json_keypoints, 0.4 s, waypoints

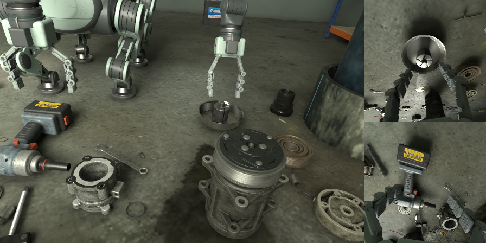R 481 28 162, 0 0 -100, 0 100 0, 116. L 321 494 110, 29 0 -96, 0 100 0, 74. Camera 1010 351 436, -84 2 -54, -2 100 6
{"right": {"points": [480.6, 28.5, 281.6, 480.6, -39.5, 161.6, 480.7, 96.5, 161.6]}, "left": {"points": [285.4, 493.8, 224.9, 320.7, 540.9, 110.3, 320.9, 447.1, 110.2]}}

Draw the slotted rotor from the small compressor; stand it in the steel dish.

{"right": {"points": [480.7, 28.3, 281.8, 480.7, -39.7, 161.8, 480.7, 96.3, 161.7]}, "left": {"points": [285.6, 493.0, 291.7, 320.8, 560.9, 176.9, 321.0, 425.1, 177.0]}}
